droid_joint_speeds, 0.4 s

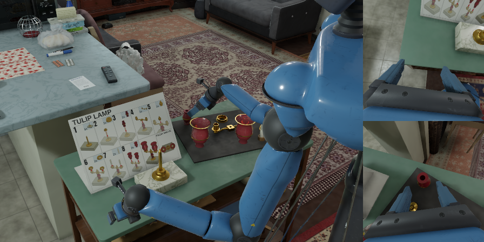R joints 22 25 73 20 -63 149, 693 -375 817, 64 7 -76, 10 -99 0, 64. L joints 25 5 106 27 -88 133, 533 327 819, 51 -27 -82, -45 -89 2, 94. Torso joints 618. Base. Camera -124 999 1783, 46 -71 -54, -84 -55 0

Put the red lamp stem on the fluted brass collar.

[-0.02, 0.05, -0.17, 0.01, 0.11, -0.03, 0.31, 0.00, 0.00, 0.00, 0.00, 0.00, 0.00, 0.00, 0.000, 0.000, 0.000, 0.000]
